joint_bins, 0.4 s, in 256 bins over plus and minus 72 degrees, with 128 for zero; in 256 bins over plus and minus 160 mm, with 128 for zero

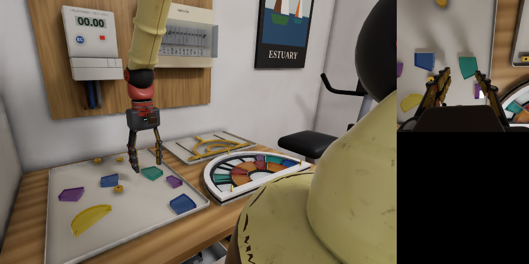R joints 14 26 36 83 -1 35 5, 602 -148 63, -1 -1 -100, -32 -95 1, 66. Torso joints 292. Base. Camera 92 251 361, 57 -76 -30, -80 -60 0

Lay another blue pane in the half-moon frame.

114 138 124 117 127 134 160 128 128 128 128 128
